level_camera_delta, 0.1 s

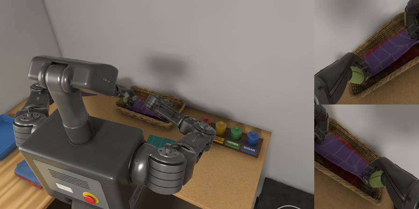R -25 922 960, -1 100 8, 41 -7 91, 0, tips 15 47 122, 22 58 126, 4 53 123, -12 51 122, -27 53 109. L -195 925 1052, 7 100 2, -54 6 -84, 0, tips 16 -42 123, 21 -57 126, 4 -55 125, -13 -51 121, -28 -52 109. Base. Camera 971, -3 66 75, 100 5 0

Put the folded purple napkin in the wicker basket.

R498505496499500502500t503515493i499486495m500499499r500500500l500500500 L498505497498500501500t501483493i500512495m501504498r500500500l500500500
